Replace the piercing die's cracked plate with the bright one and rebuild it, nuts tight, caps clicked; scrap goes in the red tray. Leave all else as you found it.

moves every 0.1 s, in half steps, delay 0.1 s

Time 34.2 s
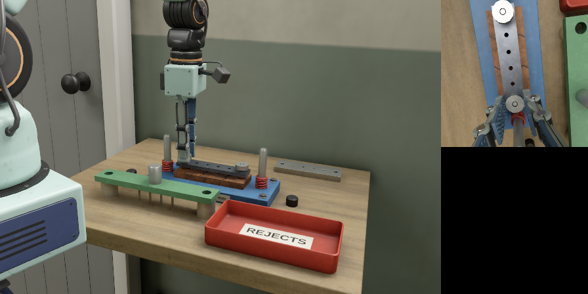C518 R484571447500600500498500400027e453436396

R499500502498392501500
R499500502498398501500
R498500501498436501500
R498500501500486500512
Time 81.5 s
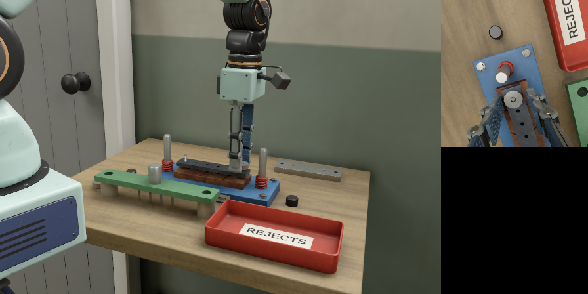C518 R512571436500600500443500418039e467440392

R502500501500610500500
R502500501500602500461
R501500502500562500500
R499500498500514500500
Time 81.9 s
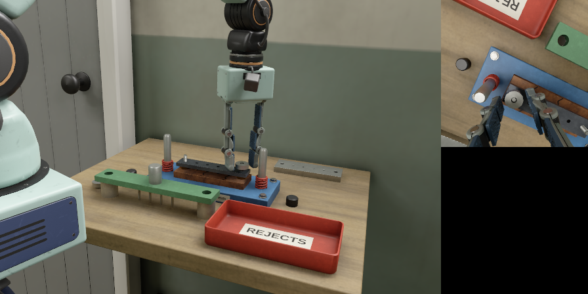C518 R513571437500600500402500481036e464440396

R499500498500458500500
R497500497500412500500
R498500499500392500500
R498500499498390501500
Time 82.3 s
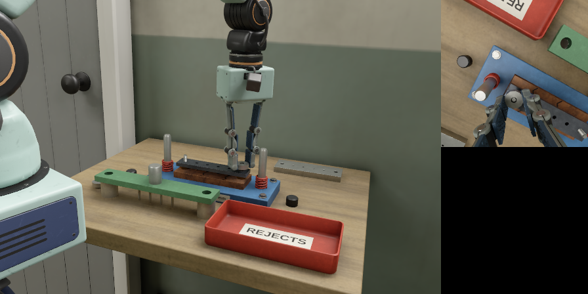C518 R513571436500600500418500443025e467439393

R498500499498392501500
R497500497500390500500e525502472
R499500498500390500500
R499500498498390501500
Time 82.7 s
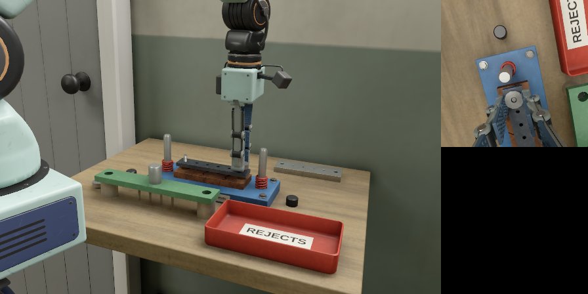C518 R512571436501600500487500401025e471440387

R499500498498392501500
R499500498498400501500
R500500500498438501500
R500500500498486501514
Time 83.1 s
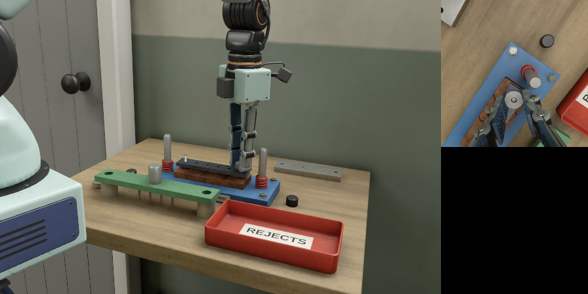C518 R512571435500600500559500419025e475440383

R499500502500542500500
R499500502500588500500
R499500502500606500500
R501500502500608500500e483498520
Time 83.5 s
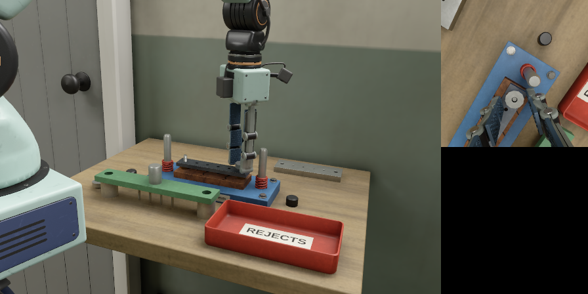C518 R512571436500600500522500402039e472440387

R501500502500608500500
R501500502500608500500
R501498504502610499500
R503498503501608498500
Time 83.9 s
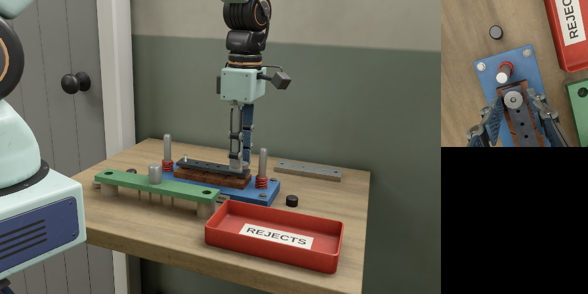C518 R512571436499600500443500418039e467439392

R502500501500610500500
R502502501500602500461
R502500499500562500500
R500498500500514500500
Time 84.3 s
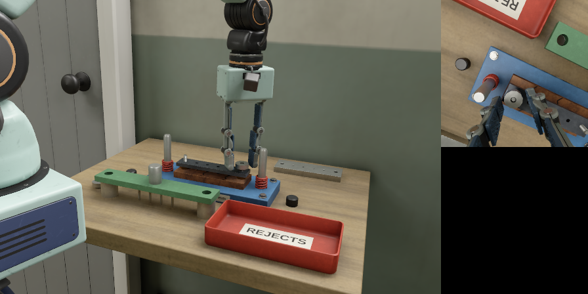C518 R513571437500600500402500480035e464440396

R499500498500458500500e511498486
R498500499500412500500
R497500497498392501500
R497500497498388501500
